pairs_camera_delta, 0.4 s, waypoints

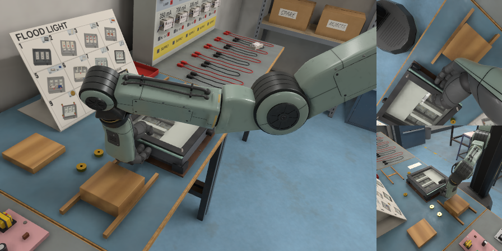R -114 41 809, 33 -4 94, -31 94 15, 30, tips 20 32 149, 31 81 150, 8 81 150, -14 48 80. Base. Camera 576, 13 -81 -57

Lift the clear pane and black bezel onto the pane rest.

position x=+5 y=-9 z=+3 rotation rx=+0.9 ry=+0.3 rz=-0.2 grip=-1 thumb thumb_x=+0 thumb_y=+0 thumb_z=+0 index index_x=+0 index_y=+0 index_z=+0 middle middle_x=+0 middle_y=+0 middle_z=+0 ring ring_x=+0 ring_y=+0 ring_z=-1 | base forward=+0 left=+0 turn_left=+0.0
